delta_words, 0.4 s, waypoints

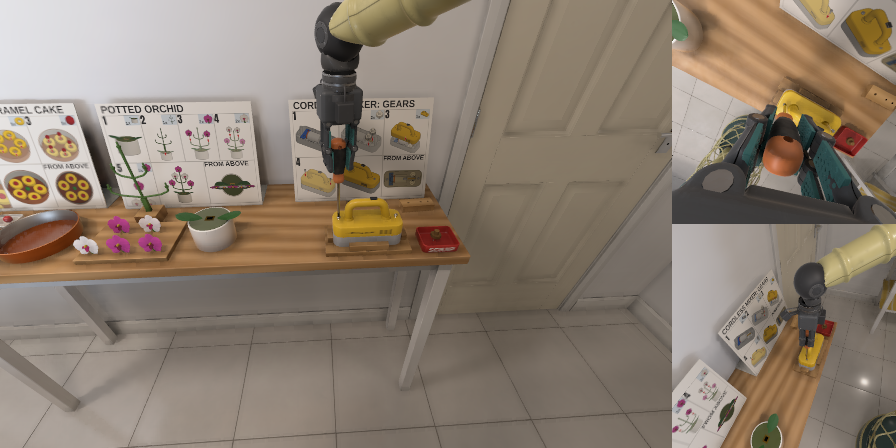R 5 275 590, -1 100 1, 96 1 27, 31. Camera 515, 0 61 79, 100 0 0

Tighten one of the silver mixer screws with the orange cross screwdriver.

R down 5 away 1 tipnear 1 cw 53 close 9
